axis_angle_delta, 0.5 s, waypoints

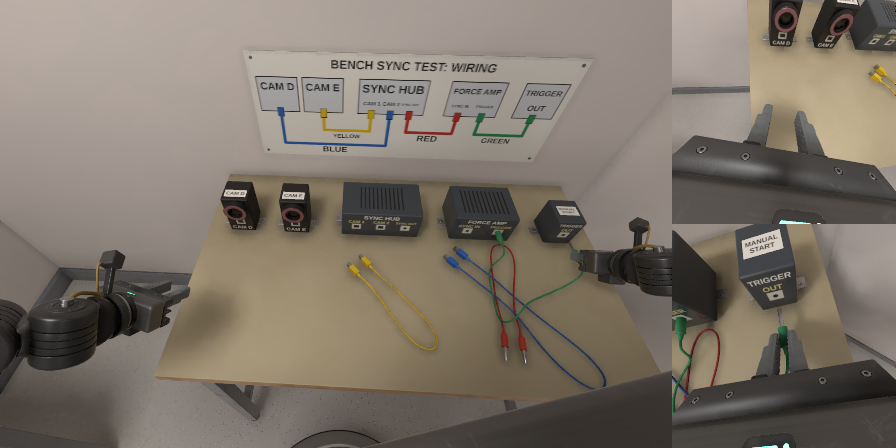R 436 -690 57, 64 -16 -76, -25 -97 0, 12. L 484 233 150, 61 -35 -71, -50 -86 0, 32. Base. Camera 126 -15 726, 62 -13 -78, -20 -98 0

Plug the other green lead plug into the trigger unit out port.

right position: 1.4 -0.2 -0.7; rotation: -0.71 0.20 -0.68 0.1; gripper: 0.0
left position: -0.1 0.0 0.0
base: 0.0 0.0 0.0
